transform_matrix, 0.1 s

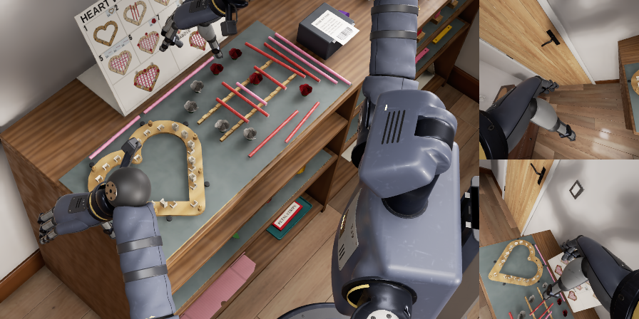R 483 -341 434, 0 0 -100, 100 0 0, 86, tips 15 -12 123, 18 105 124, 5 72 118, -12 83 122, -27 92 108. L 612 78 374, 0 0 -100, -100 0 0, 96, tips 15 12 123, 21 -106 124, 4 -106 125, -13 -107 122, -28 -104 102. Camera 296 711 1621, 3 -56 -83, -99 -14 5
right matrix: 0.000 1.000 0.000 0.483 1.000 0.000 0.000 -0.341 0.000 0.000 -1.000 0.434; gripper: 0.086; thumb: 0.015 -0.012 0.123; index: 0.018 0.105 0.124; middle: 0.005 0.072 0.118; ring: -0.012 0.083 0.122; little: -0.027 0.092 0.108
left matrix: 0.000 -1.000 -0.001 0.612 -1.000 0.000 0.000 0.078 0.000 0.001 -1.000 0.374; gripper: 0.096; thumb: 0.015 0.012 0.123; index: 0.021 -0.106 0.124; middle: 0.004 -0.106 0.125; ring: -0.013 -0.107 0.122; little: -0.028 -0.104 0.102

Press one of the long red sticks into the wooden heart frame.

right gripper: 0.072; index: 0.015 0.106 0.124; middle: 0.006 0.043 0.078; ring: -0.010 0.040 0.069; little: -0.021 0.038 0.068
left matrix: 0.001 -1.000 -0.001 0.611 -1.000 -0.001 0.000 0.078 0.000 0.001 -1.000 0.374
